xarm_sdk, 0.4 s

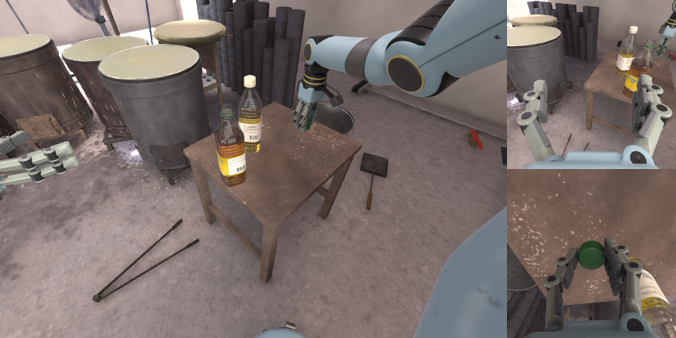R 457 -614 142, 3 -2 -100, 15 99 -2, 35. L 626 -11 305, 39 -91 -14, -92 -39 -1, 104. Camera 133 -57 564, 50 -49 -71, -70 -71 0
right.set_servo_cartesian([456.6, -614.0, 142.1, -179.1, 1.6, 171.5])
right.set_gripper_position(285)
left.set_servo_cartesian([626.5, -11.1, 304.8, -176.2, -81.8, -70.6])
left.set_gripper_position(850)

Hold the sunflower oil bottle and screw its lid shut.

right.set_servo_cartesian([485.6, -574.0, 181.4, -171.3, 6.6, 206.3])
right.set_gripper_position(210)
left.set_servo_cartesian([626.0, -10.6, 305.2, -176.1, -81.7, -70.7])
